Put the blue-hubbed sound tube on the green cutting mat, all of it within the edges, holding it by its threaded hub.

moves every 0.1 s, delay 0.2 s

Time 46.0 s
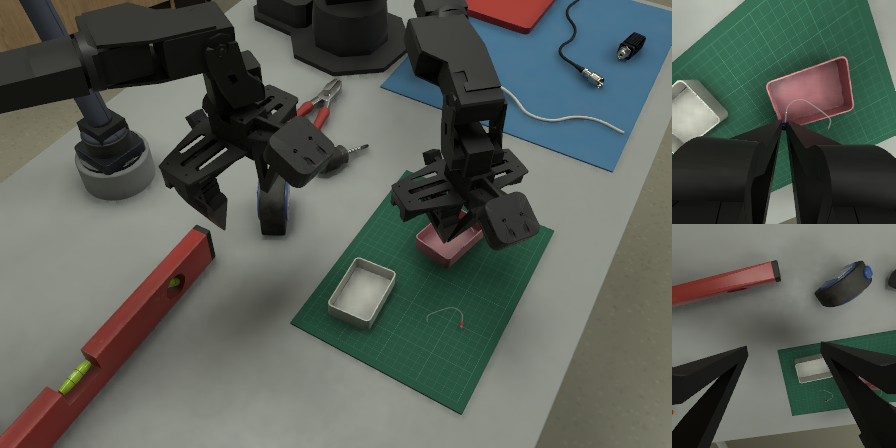C550 R477632363499600499560501580066 L535656373498600500592502540004

L485510472
L490515483
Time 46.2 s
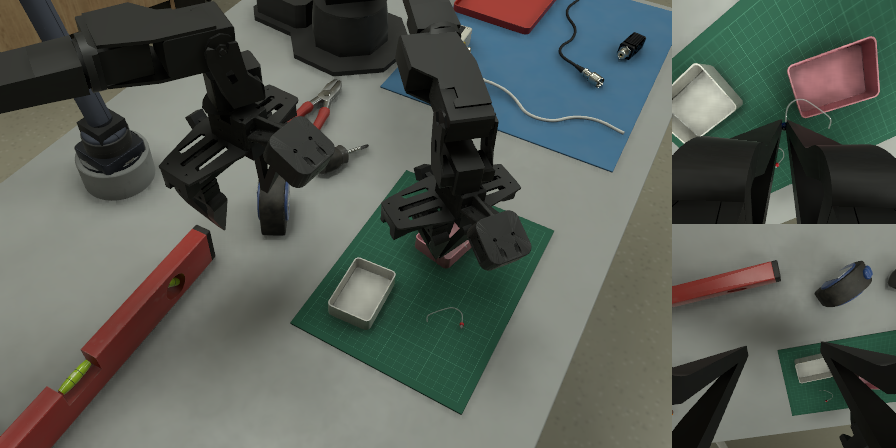C550 R477632363499600499560501580066 L532656367498600500592502539004

L495516491499500500500
L498511494
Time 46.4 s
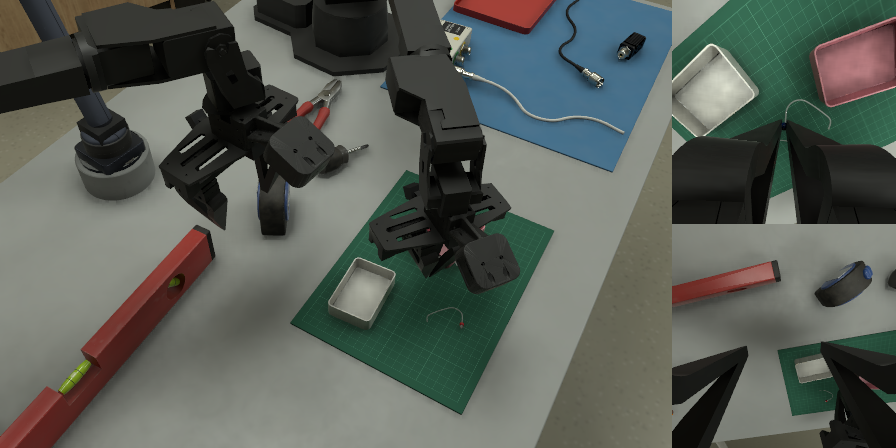C550 R477632363499600499560501580066 L529659362498600501592502539004

L498505495
L498500496
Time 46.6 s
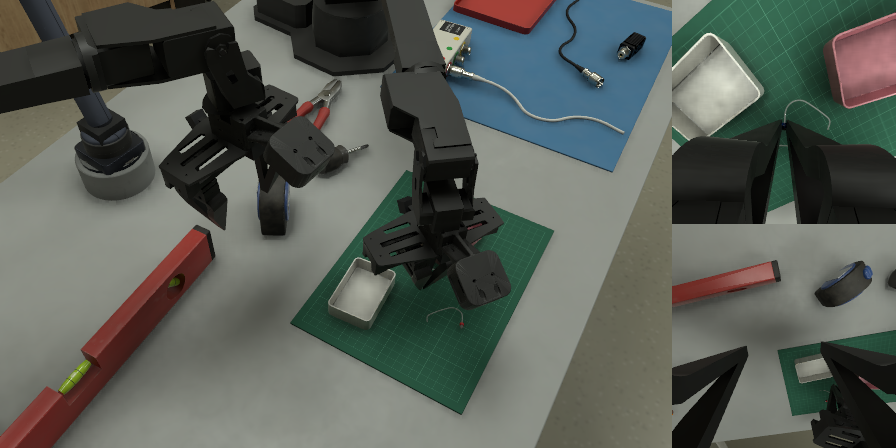C550 R477632363499600499560501580066 L528663361497600501592502539004

hold
hold
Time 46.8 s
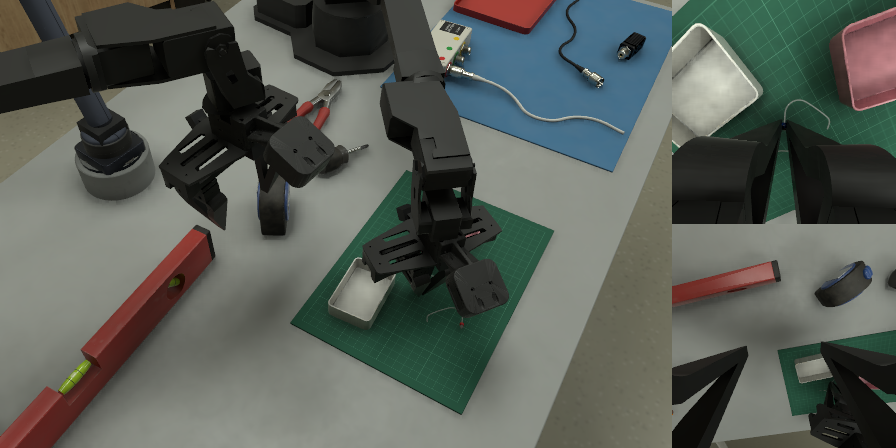C550 R477632363499600499560501580066 L528665361497600501592502539004

hold
L499496498499500500511
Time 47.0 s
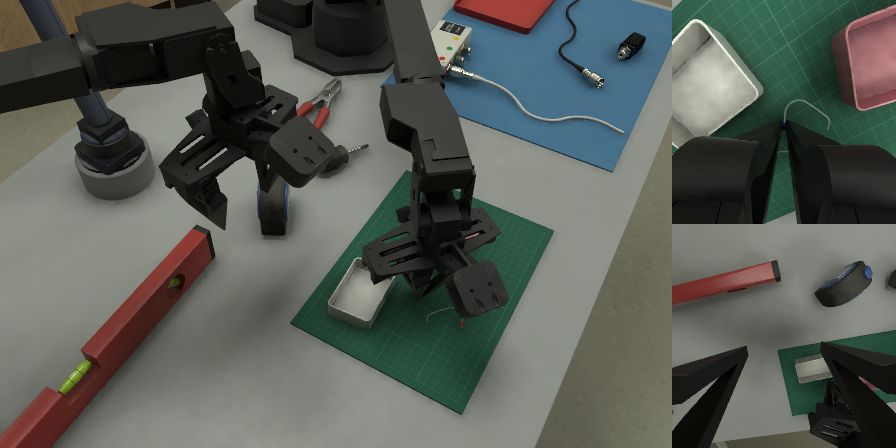C550 R477632363499600499560501580066 L528665361498600501592502539004

hold
hold
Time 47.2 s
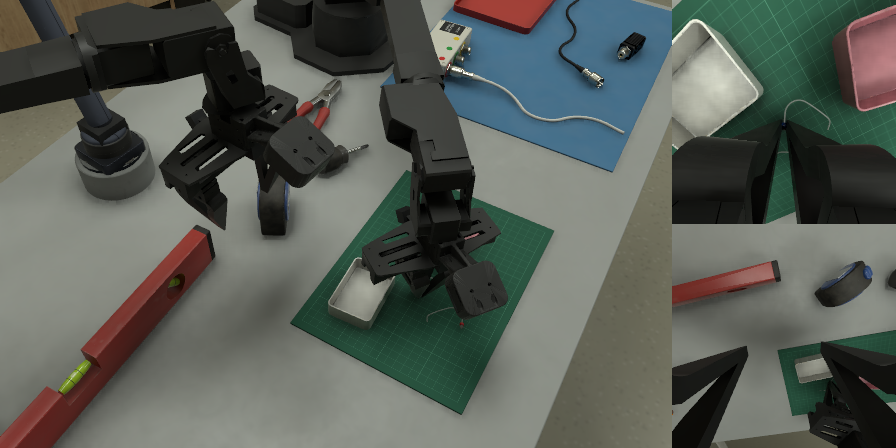C550 R477632363499600499560501580066 L528665361498600501592502539004

hold
L499493497
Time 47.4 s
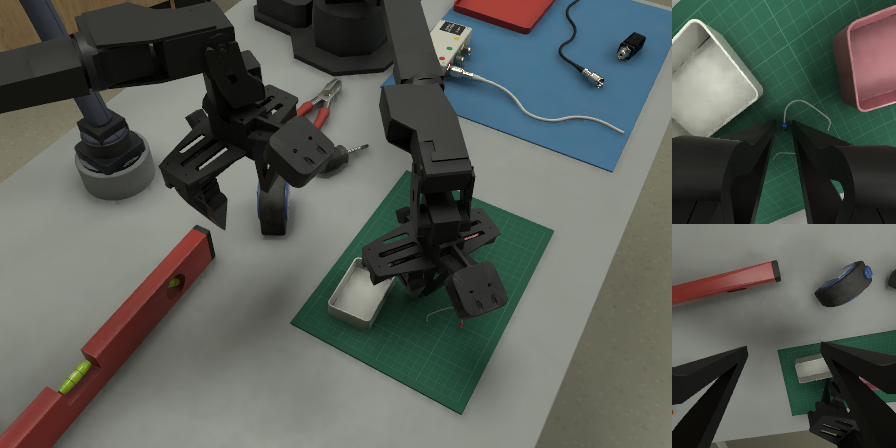C550 R477632363499600499560501580066 L528666361498600501592502539015

L499481495496500500500
L499468493495500500540
L499458492494500500540
L500448491494500499540
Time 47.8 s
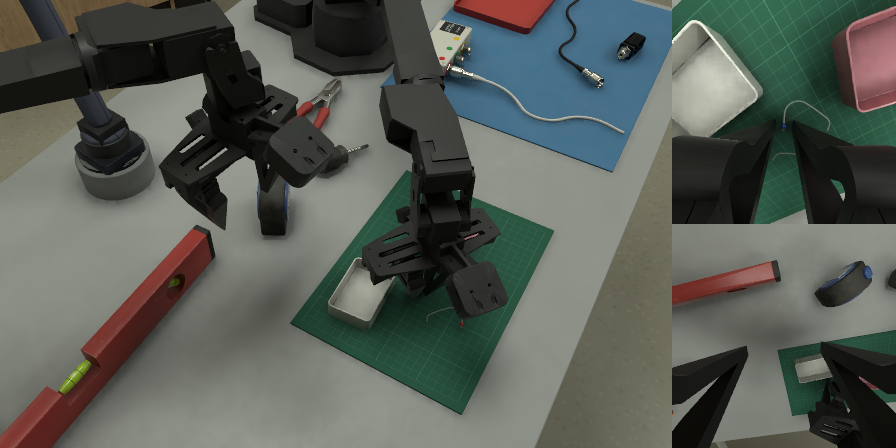C550 R477632363499600499560501580066 L528666361497600501592502539015

L500441491494500499540
L500437492
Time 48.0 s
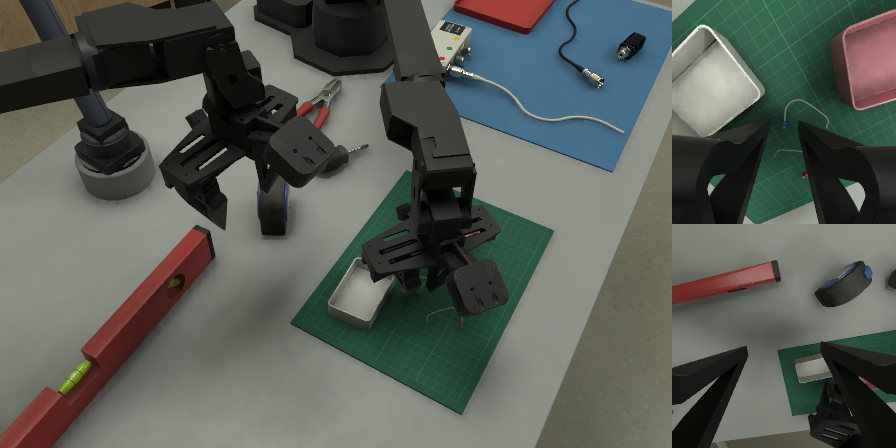C550 R477632363499600499560501580066 L528663361497600502592502539030

L499439494494500499500
L499444495
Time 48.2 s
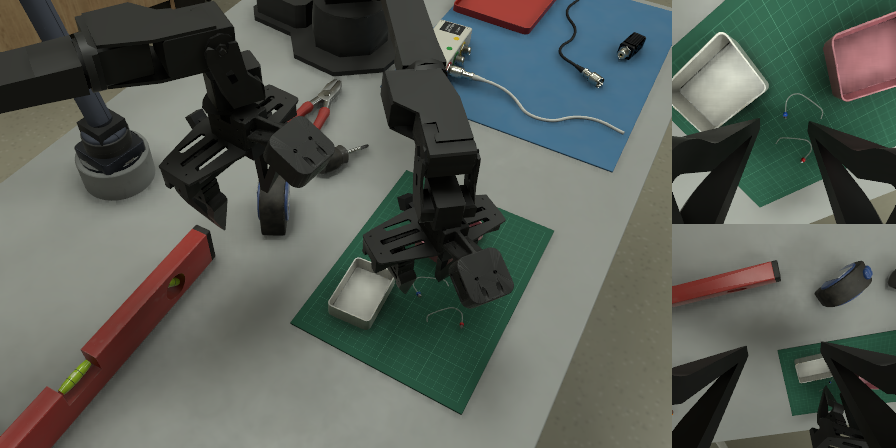C550 R477632363499600499560501580066 L528658360497600501592502539048

L499454496
hold
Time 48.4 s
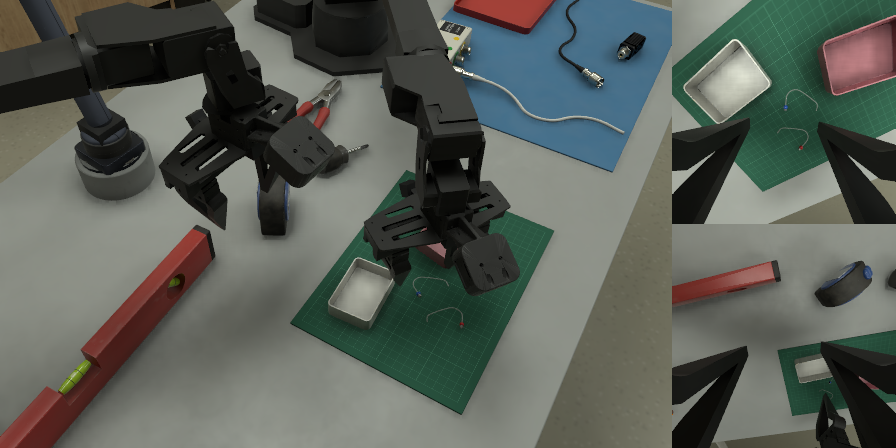C550 R477632363499600499560501580066 L528652360497600501592502539065

hold
hold
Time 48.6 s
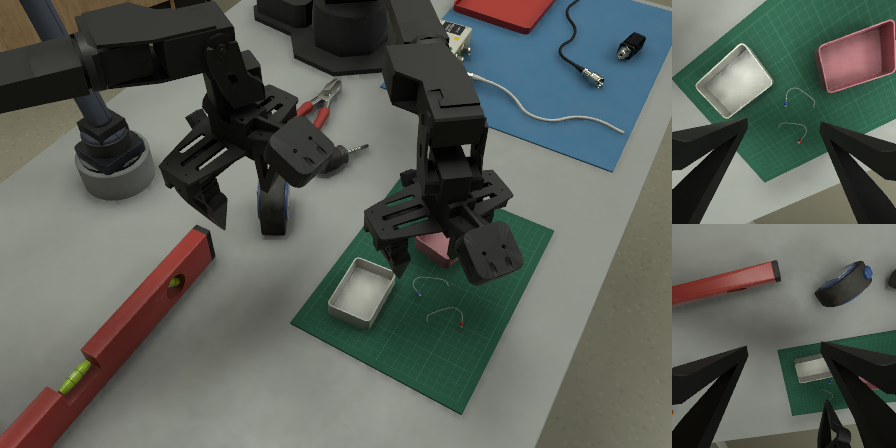C550 R477632363499600499560501580066 L528649360497600501592502539065

hold
hold
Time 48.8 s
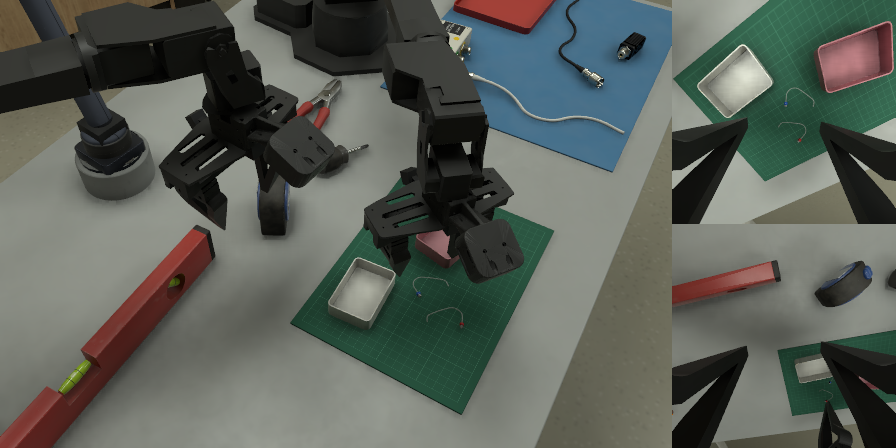C550 R477632363499600499560501580066 L528649360497600501592502539065

hold
hold
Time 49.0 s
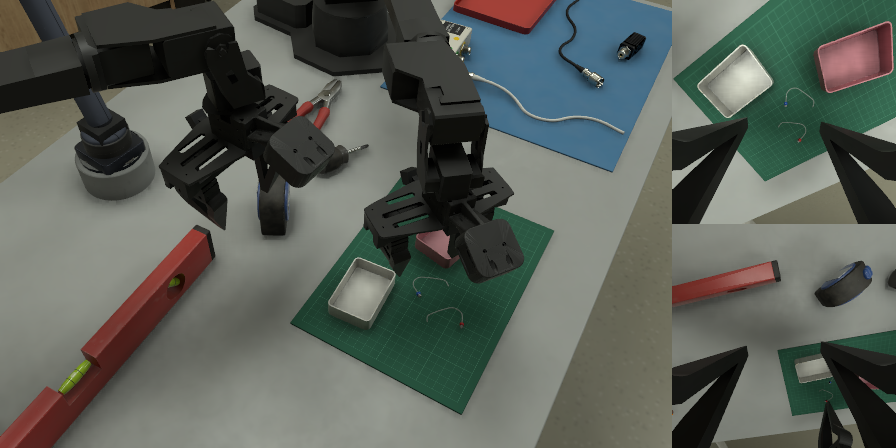C550 R477632363499600499560501580066 L528649360497600501592502539065

hold
hold
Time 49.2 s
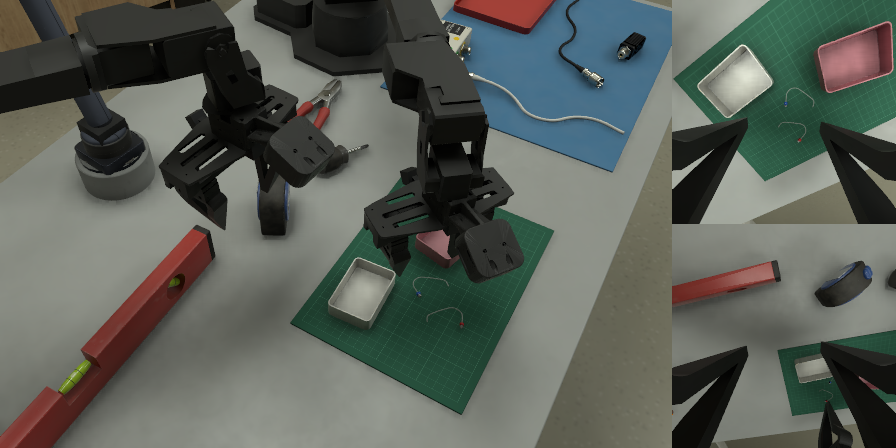C550 R477632363499600499560501580066 L528649360497600501592502539065

hold
hold
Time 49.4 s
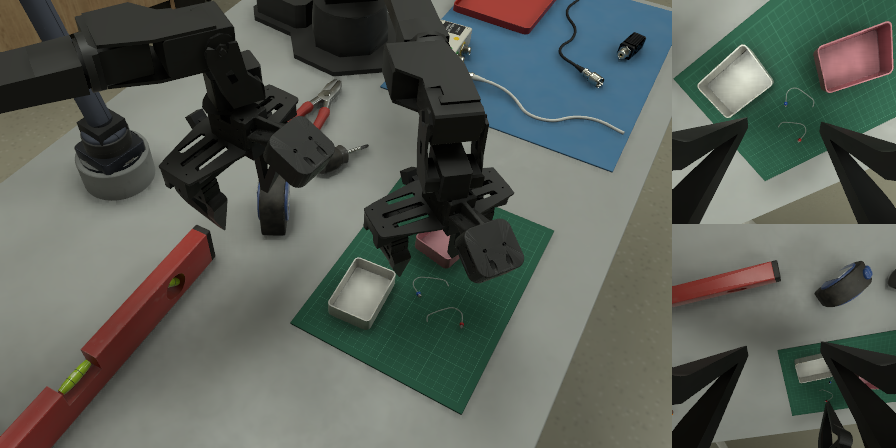C550 R477632363499600499560501580066 L528649360497600501592502539065

done
